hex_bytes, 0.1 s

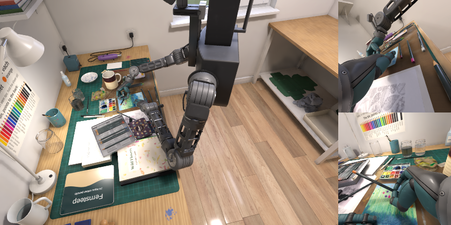R -364 914 944, 13 71 -70, -99 1 -17, 0, tips 18 36 106, 19 53 107, 6 45 62, -10 44 56. L -218 954 874, -15 97 21, 55 26 -80, 22, tips 55 -104 75, 24 -135 107, 4 -147 108, -15 -136 106. Base. Camera 1678, -3 75 67, 100 5 0

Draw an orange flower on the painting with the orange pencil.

816805815800800800FFF800800800800800800800800800800800800800800800800800800EE3800800800800800800800800800800800800800800800
